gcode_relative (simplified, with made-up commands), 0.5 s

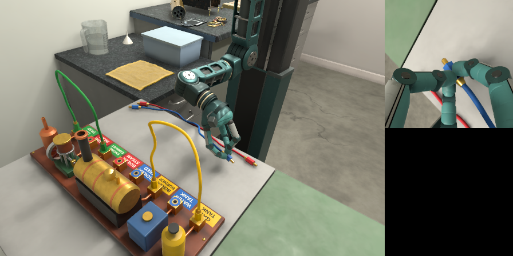R 311 175 67, 6 56 -83, 13 -83 -55, 3, tips 0 2 141, 12 7 151, -12 7 150. Base. Camera 806 468 581, -59 -53 -61, -69 72 5

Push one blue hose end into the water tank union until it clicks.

G91 G1 X56.5 Y2.2 Z10.6 A-16.5 B-6.4 C10.5 S16.7
M100 (thumb) 0.0 -1.1 1.0
M100 (middle) 1.0 0.0 0.0
